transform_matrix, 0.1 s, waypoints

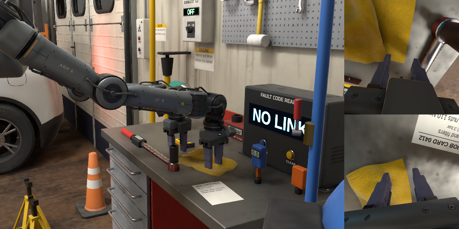R 677 -163 44, 3 2 -100, -89 -46 -4, 42. L 603 8 46, 3 1 -100, -96 -29 -3, 42. Base. Camera 180 -1297 493, 29 93 -22, 96 -29 0
right matrix: 0.458 -0.888 0.032 0.677 -0.889 -0.458 0.015 -0.163 0.001 -0.035 -0.999 0.044; gripper: 0.042
left matrix: 0.292 -0.956 0.032 0.603 -0.957 -0.291 0.012 0.008 -0.002 -0.034 -0.999 0.046; gripper: 0.042
base: 0.000 0.000 0.000

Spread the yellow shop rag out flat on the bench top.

right matrix: 0.468 -0.883 0.030 0.678 -0.884 -0.468 0.017 -0.166 -0.001 -0.035 -0.999 0.022
left matrix: 0.304 -0.952 0.034 0.602 -0.953 -0.304 0.010 0.003 0.001 -0.035 -0.999 0.024
